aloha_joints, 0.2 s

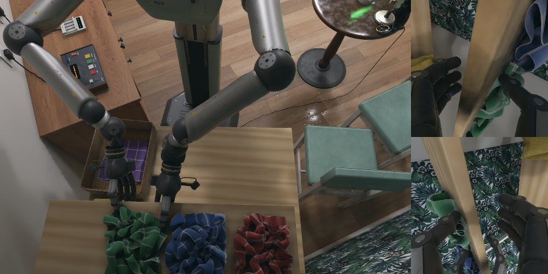R joints 86 31 -109 93 -15 -41 -60, 754 -53 1101, 84 24 -49, -51 0 -86, 56, tips 0 -38 145, 23 36 146, 0 36 146, -23 36 146. L joints 98 20 -124 88 -29 -45 -19, 775 87 1102, 87 -3 -50, 49 25 83, 57, tips 0 39 145, 23 -36 146, 0 -36 147, -23 -36 147. Torso joints 883. Base. Camera 842 261 2008, -36 -10 -93, -20 98 -3
[1.707, 0.344, -2.166, 1.529, -0.507, -0.793, -0.329, 0.45, 0.000, 0.039, 0.145, 0.023, -0.036, 0.146, 0.000, -0.036, 0.147, -0.023, -0.036, 0.147, 1.503, 0.533, -1.906, 1.617, -0.261, -0.720, -1.047, 0.44, 0.000, -0.038, 0.145, 0.023, 0.036, 0.146, 0.000, 0.036, 0.146, -0.023, 0.036, 0.146, 0.883, 0.000, 0.000, 0.000]

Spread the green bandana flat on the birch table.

[1.704, 0.343, -2.170, 1.523, -0.500, -0.789, -0.333, 0.45, 0.000, 0.038, 0.145, 0.023, -0.035, 0.146, 0.000, -0.036, 0.147, -0.023, -0.035, 0.147, 1.499, 0.528, -1.907, 1.610, -0.258, -0.719, -1.048, 0.45, 0.000, -0.037, 0.145, 0.023, 0.035, 0.147, 0.000, 0.036, 0.146, -0.023, 0.036, 0.146, 0.883, 0.000, 0.000, 0.001]
